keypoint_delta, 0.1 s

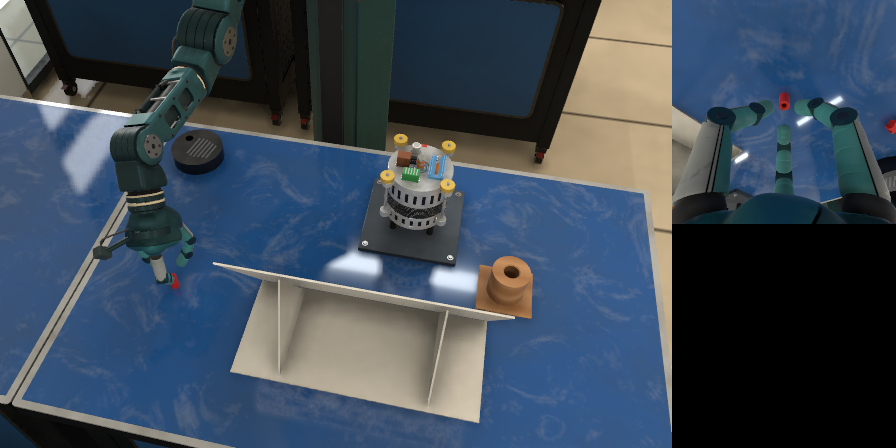R -313 920 644, 0 100 0, -15 0 99, 30, tips 0 -23 153, 20 12 153, -20 12 153. Base. Camera 981, -1 78 63, 100 1 0

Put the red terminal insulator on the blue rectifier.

R499506501500500504502500495t500500501i500500500m500500500 B500500500
